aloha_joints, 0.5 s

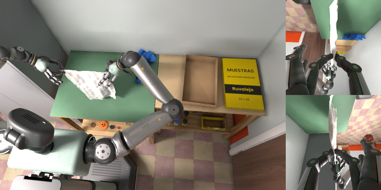R joints 104 59 -79 107 -67 38 -24, 515 -138 1207, 4 71 -70, -100 1 -5, 0, tips 0 -5 145, 23 77 145, 0 9 147, -23 78 145. L joints 102 57 -76 107 -69 36 -24, 516 128 1204, 3 -70 -71, 100 0 5, 0, tips 0 9 146, 23 -77 145, 0 -7 148, -23 -78 145. Torso joints 754. Base. Camera -51 -469 2150, 42 10 -90, 10 -99 -6
[1.773, 1.000, -1.320, 1.864, -1.202, 0.632, -0.427, 0.00, 0.000, 0.009, 0.146, 0.023, -0.077, 0.145, 0.000, -0.007, 0.148, -0.023, -0.078, 0.145, 1.819, 1.030, -1.376, 1.870, -1.172, 0.659, -0.425, 0.00, 0.000, -0.005, 0.145, 0.023, 0.077, 0.145, 0.000, 0.009, 0.147, -0.023, 0.078, 0.145, 0.754, 0.000, 0.000, 0.000]

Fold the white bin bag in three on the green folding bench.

[1.773, 0.986, -1.328, 1.837, -1.206, 0.630, -0.447, 0.00, 0.000, -0.002, 0.141, 0.023, -0.077, 0.145, 0.000, 0.012, 0.139, -0.023, -0.078, 0.145, 1.822, 1.012, -1.385, 1.840, -1.179, 0.656, -0.445, 0.00, 0.000, 0.005, 0.141, 0.023, 0.077, 0.146, 0.000, -0.007, 0.140, -0.023, 0.078, 0.145, 0.754, 0.000, 0.000, 0.000]
